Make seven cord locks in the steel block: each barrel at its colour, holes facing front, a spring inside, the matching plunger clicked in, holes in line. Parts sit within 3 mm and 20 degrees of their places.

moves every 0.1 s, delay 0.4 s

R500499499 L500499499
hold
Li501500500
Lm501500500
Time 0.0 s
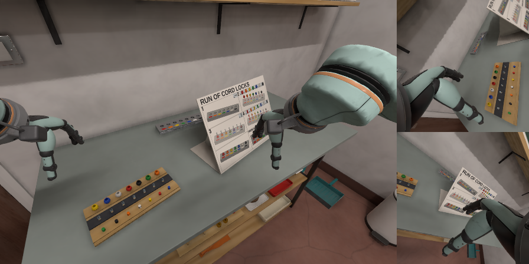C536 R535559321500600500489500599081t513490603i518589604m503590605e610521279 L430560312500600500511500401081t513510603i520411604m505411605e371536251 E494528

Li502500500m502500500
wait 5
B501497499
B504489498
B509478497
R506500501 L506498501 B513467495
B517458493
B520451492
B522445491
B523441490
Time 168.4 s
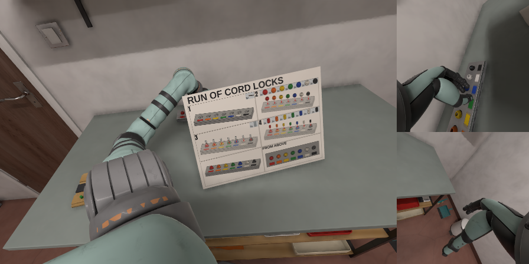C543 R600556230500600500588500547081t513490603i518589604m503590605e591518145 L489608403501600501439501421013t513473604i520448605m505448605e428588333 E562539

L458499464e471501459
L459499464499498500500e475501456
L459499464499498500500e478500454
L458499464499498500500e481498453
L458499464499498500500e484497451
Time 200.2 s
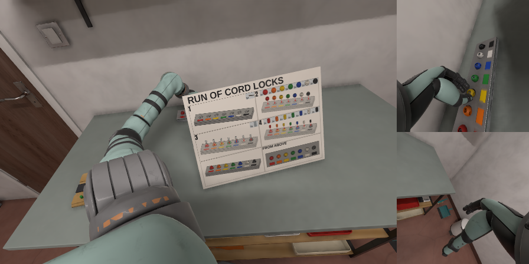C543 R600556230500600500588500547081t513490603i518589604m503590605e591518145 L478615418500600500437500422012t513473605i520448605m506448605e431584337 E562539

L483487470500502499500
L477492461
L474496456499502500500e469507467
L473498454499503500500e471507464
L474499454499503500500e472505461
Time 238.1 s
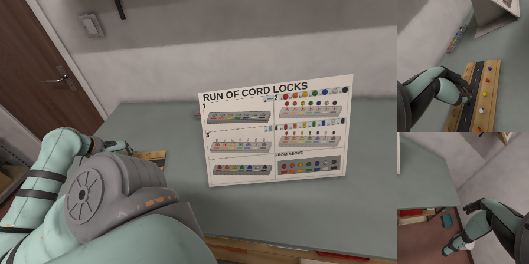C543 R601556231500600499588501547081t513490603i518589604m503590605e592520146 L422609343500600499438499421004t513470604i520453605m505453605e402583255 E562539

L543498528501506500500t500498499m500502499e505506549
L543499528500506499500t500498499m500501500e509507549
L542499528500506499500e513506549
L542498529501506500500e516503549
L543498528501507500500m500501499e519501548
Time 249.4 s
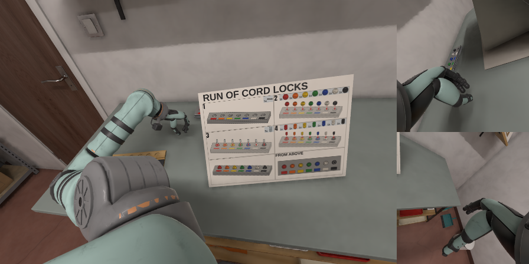C543 R601556231499600499588501547081t513490603i518589604m503590605e592520146 L462608369500600501421501439012t513473604i520448606m505449605e403587299 E562539

L454499468499493500500e498495448
L453499468500493501500e503496450
L454500469500493501500e506495455
L455501470499493500500e507493460
L460505474499493500500e509496467
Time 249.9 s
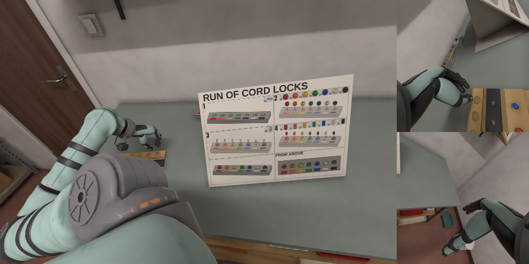C543 R601556231499600499588501547081t513490603i518589604m503590605e592520146 L437608352500600500430501429012t513473604i520448606m505449605e398584271 E562539

L468509479499493500500e511503476
L481512487499494500500e510506484
L493513495500496500500e508508493
L498508499500498501500e505506498
hold
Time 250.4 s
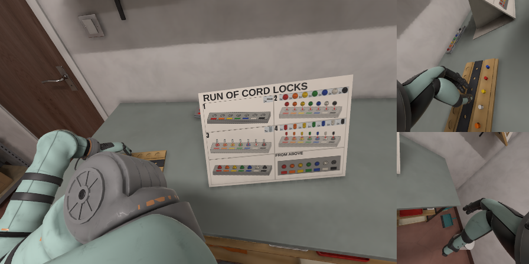C543 R601557231500600499588501547081t513490603i518589604m503590605e592520146 L416610338500600500439500421012t513473604i520448606m505449605e402583253 E562539

hold
hold
hold
hold
hold
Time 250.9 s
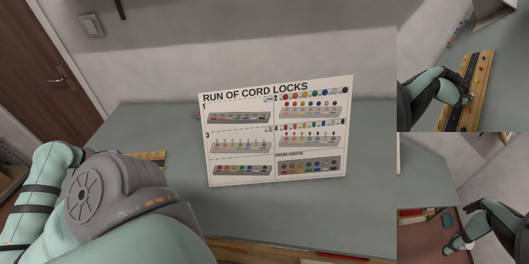C543 R601557231499600499588501547081t513490603i518589604m503590605e592520146 L413614336500600500443500418012t513473604i520448606m505449605e406586248 E562539

L499499501
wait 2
L500499500
hold
L500501500
L500505500
L500507500
L500508499
L500508499
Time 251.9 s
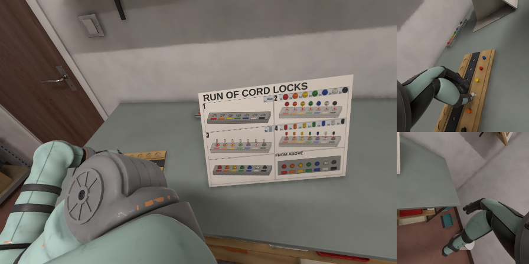C543 R601557231499600499588501547081t513490603i518589604m503590605e592520146 L413614336500600500443500418012t513473604i520448606m505449605e406586249 E562539

L500507500
L500504500500499499500
hold
hold
Lt500497500i500503500m500503500
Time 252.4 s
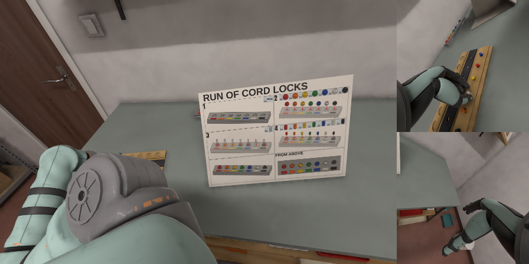C543 R601557231499600499588501547081t513490603i518589604m503590605e592520146 L413619336500600500443500418012t513473604i520448606m505449605e408589249 E562539

Lt500495500i500506500m500505500
Lt500495500
L499500500t500495500i500506500m500505500
Lt500495500i500506500m500505500
Lt500499499i499502499m500500499
Lt500499499
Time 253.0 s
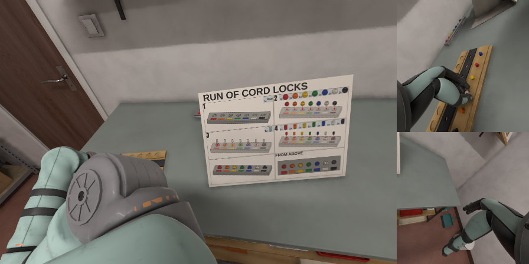C543 R601557231499600499588501547081t513490603i518589604m503590605e592520146 L413620336501600500444500417008t513471605i520450606m505451605e408589248 E562539

hold
hold
hold
L500498500
L500496500
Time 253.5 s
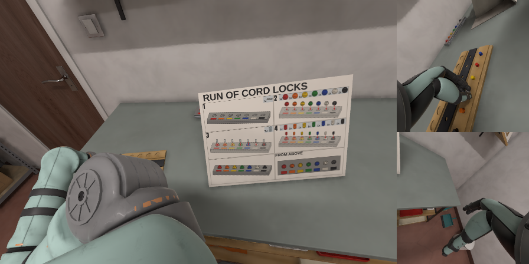C543 R601557231499600499588501547081t513490603i518589604m503590605e592520146 L413620336500600500443500417002t513468605i520455606m505454605e408589249 E562539

L499491500i500501500
L500485501500501500500
L507479504500502500500m500501501e490489507
L515475509500503500500e487487513
L526480517500505500500e486491522
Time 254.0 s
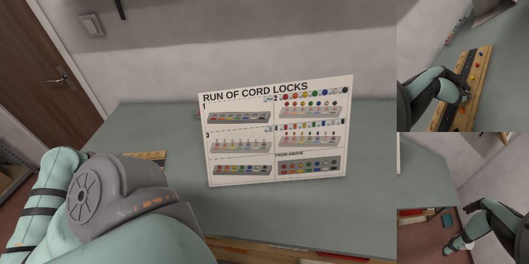C543 R601557231499600499588501547081t513490603i518589604m503590605e592520146 L413619336500600500444500417002t513468604i520454605m505453605e407588248 E562539

L536488525500506500500e488499533
L541494528500506500500e491504539
L542498529500506500500e494506542
L543499528501507499500m500501499e498507544
L543498528501507499500e501506546
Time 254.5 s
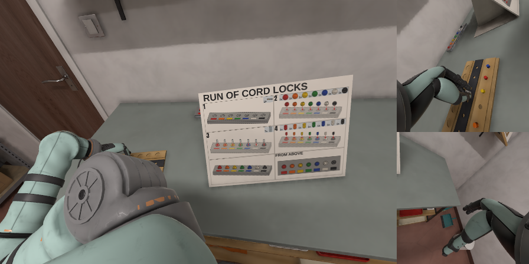C543 R601557231499600499588501547081t513490603i518589604m503590605e592520146 L422609342500600500439500421002t513468604i520454606m505453606e400583259 E562539

L543498528500506499500e504505549
L542499528500506500500e508506549
L542499528501506500500
L543498528501506499500
L543498528501506499500
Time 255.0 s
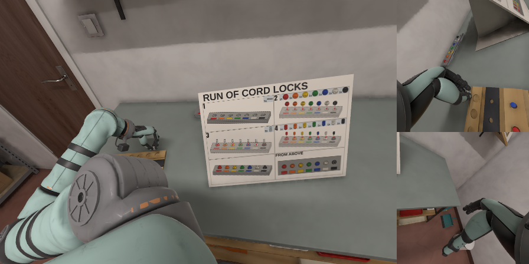C543 R601557231500600499588501547081t513490603i518589604m503590605e592520146 L446608358500600499429499429002t513468604i520454606m505454605e399586284 E562539

L542498528501507500500e523502546
L542498528501507500500e527503543
L542497528501506499500e529501541
L542498527501506499500e532499539
L543498528501506499500e534497537
